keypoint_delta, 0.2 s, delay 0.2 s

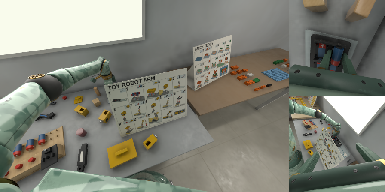R 274 6 273, -79 53 31, 7 -42 91, 110. L -240 527 485, 0 100 0, -34 0 94, 33. Base. Head 7 51. Camera 562, 0 78 63, 100 0 0

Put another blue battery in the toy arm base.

R500500499 L500486499498500506502500495 B500500500 E500500
